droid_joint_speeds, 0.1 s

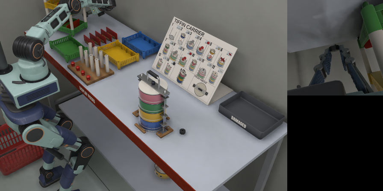R joints -30 74 -19 40 81 75 74, 614 506 63, -18 83 -52, -98 -21 0, 24. Torso joints 312. Base. Camera -353 -1364 1011, 48 61 -63, 79 -62 0

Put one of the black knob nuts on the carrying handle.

[0.21, -0.21, 0.00, 0.20, -0.10, 0.23, -0.11, 1.00, 0.000, 0.000, 0.000, 0.00]
